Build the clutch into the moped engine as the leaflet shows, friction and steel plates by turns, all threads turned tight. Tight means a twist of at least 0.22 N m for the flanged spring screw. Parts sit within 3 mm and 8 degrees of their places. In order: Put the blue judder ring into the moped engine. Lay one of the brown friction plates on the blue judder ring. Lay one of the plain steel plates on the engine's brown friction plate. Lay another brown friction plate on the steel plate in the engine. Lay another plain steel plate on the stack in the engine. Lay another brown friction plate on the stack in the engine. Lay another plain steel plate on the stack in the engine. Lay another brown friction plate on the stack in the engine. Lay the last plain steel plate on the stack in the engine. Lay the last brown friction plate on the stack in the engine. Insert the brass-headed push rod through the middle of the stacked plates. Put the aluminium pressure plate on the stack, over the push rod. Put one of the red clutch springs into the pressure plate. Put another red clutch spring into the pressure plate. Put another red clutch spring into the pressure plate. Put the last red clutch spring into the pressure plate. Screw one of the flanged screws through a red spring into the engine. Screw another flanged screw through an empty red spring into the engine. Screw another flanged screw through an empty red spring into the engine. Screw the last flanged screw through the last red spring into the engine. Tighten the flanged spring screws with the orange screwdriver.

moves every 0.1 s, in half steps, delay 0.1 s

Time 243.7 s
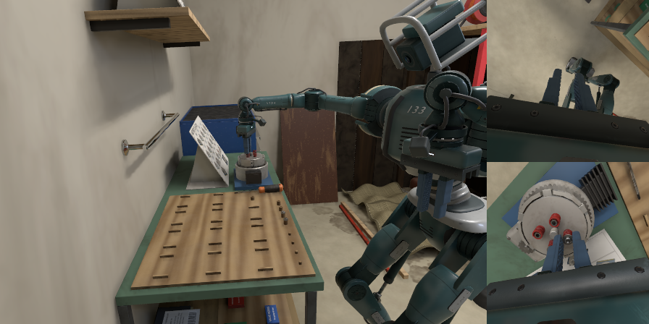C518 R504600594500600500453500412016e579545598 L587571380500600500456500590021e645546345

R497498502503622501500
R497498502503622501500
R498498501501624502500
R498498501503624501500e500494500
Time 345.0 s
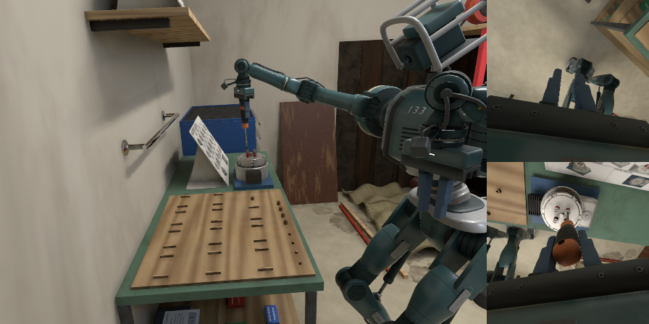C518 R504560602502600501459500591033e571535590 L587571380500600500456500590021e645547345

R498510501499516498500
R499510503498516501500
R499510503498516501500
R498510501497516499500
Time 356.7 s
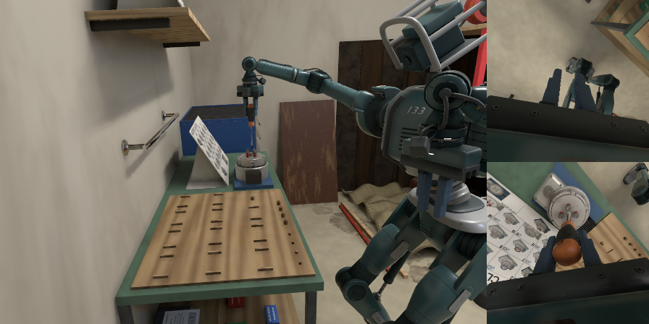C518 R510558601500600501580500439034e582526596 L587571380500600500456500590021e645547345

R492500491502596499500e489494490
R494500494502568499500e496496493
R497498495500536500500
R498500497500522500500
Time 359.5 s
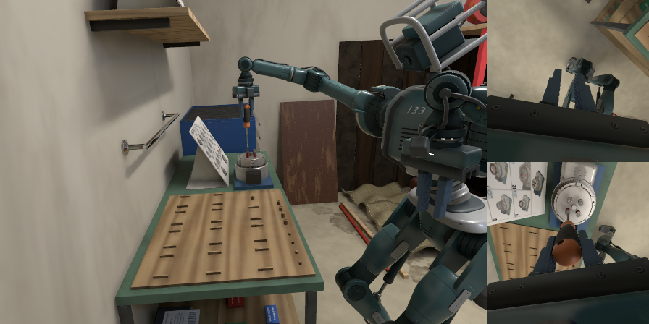C518 R505558596499600499585501552034e579523592 L587571380500600500456500590021e645547345

R500504496501406502500
R499504498500440500500
R500500500500478500500
hold
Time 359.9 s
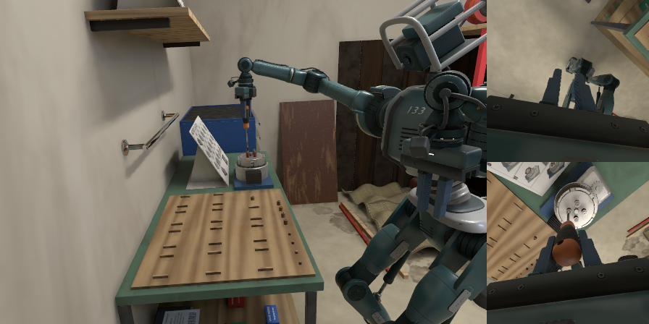C518 R505559595498600499546502589034e578525593 L587571380500600500456500590021e645547345

hold
R501502502
R499508503500508500500
R499514506500516500500
R498514504500520500500
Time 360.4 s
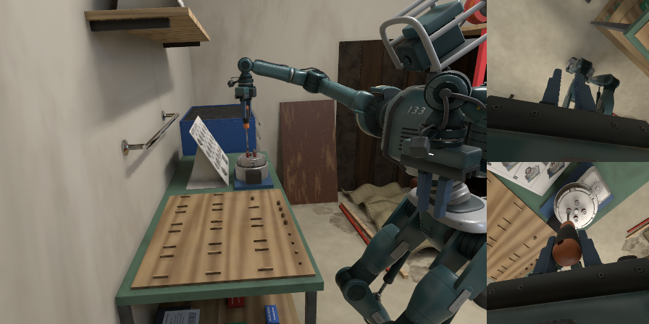C518 R505559595498600499548502588034e578525593 L587571380500600500456500590021e645547345

R500512500500520500500
R500514500500520500500
R499512503499520498500
R499512503497522499500
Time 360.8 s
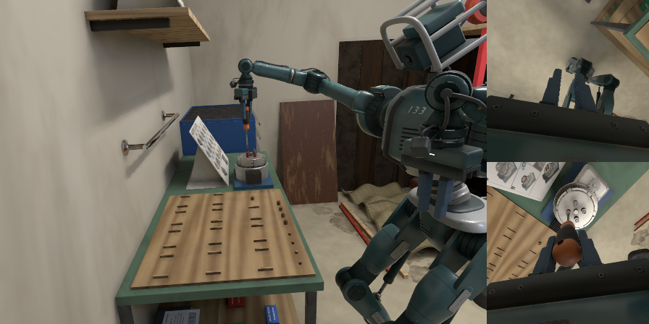C518 R505560595497600500560501580034e579525593 L587571380500600500456500590021e645547345

R498510501499522498500
R498510501499520498500
R498510501499520498500
R501510502500520500500
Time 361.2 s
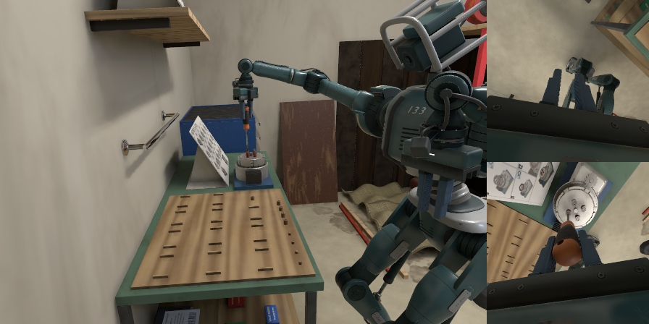C518 R505560595498600500572501570034e578525593 L587571380500600500456500590021e645547345

R501512502500520500500
R499510503500522500500
R498510501499522498500
R498510501499520498500
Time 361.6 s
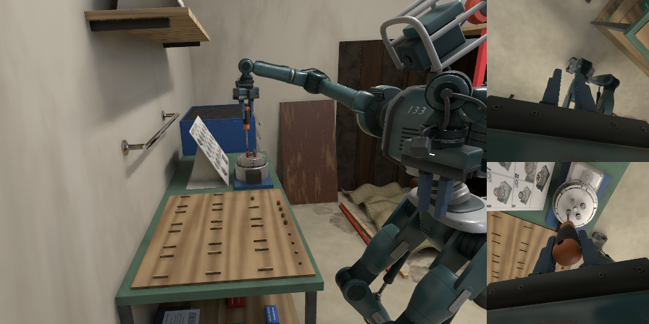C518 R505560595497600500581502558034e579526594 L587571380500600500456500590021e645547345

R498510501500520500500
R498510501500520500500
R498512501500520500500
R498510501500522500500
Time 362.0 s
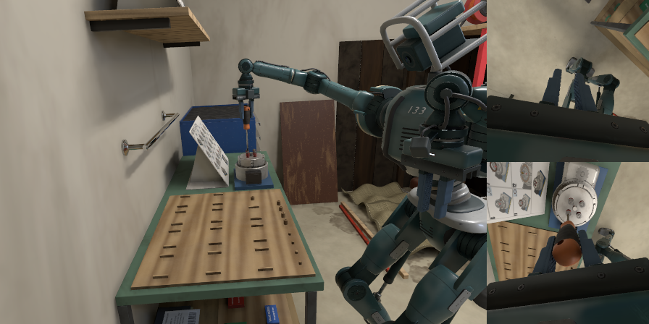C518 R505560595498600501590502544034e579526593 L587571380500600500456500590021e645547345

R499510503498522501500
R499510503498520501500
R498510501500520500500
R498510501500520500500
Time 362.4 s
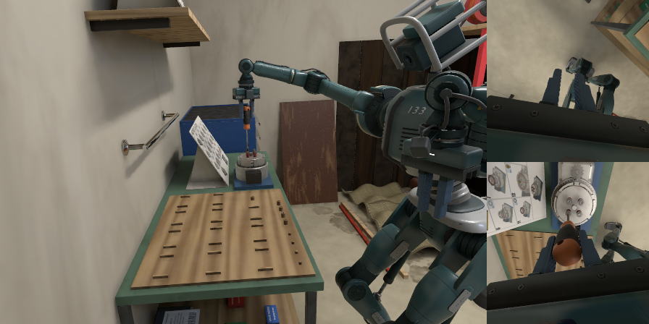C518 R505560596497600501595502530034e579526594 L587571380500600500456500590021e645547345

R498510501500520500500
R498510501500520500500
R498510501500520500500
R498510501500522500500
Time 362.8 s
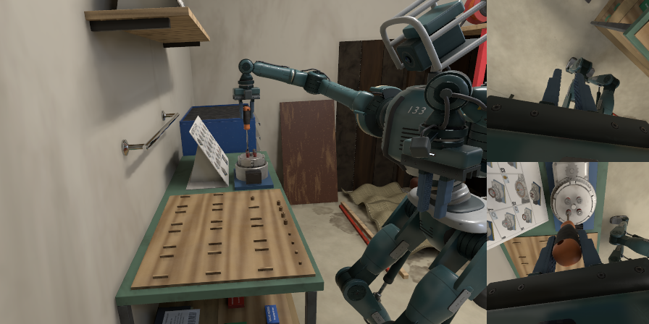C518 R505560595498600501599502516034e579526594 L587571380500600500456500590021e645547345

R498510501500522500500
R497510502500520500500
R497510502500522500500
R498502501500498500500
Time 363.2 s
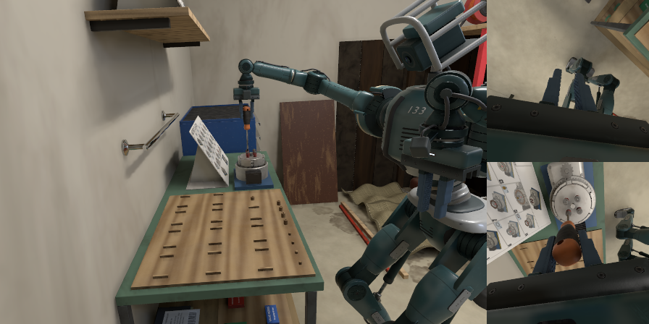C518 R505560595498600502600502505034e579526594 L587571380500600500456500590021e645547345

hold
hold
hold
hold
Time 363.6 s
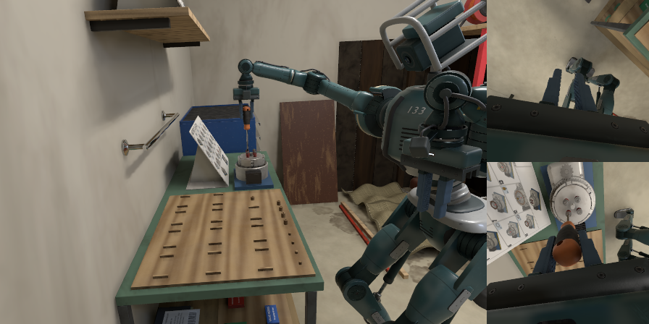C518 R505560596498600502600502505034e579526594 L587571380500600500456500590021e645547345

R500496500498496501500
R499488498498492501500
R492472491
R487462482501494502500
R485472476500484504500
